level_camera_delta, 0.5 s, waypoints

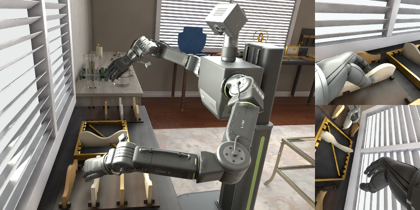R -182 300 1101, -51 82 26, -47 -1 -88, 26, tips 13 20 105, 18 59 106, 4 58 105, -10 59 103, -23 61 92. L -177 511 686, -8 77 64, 99 0 13, 18, tips 13 -24 104, 18 -55 105, 3 -54 105, -10 -55 102, -23 -57 92. Base. Camera 1331, 2 36 93, 100 -6 0

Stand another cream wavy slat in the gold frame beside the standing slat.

R500500500500500500501t500500500r500500500l500499500 L501505499500500500487t500496500i500509500m500508500r500510500l500510500 B500500500
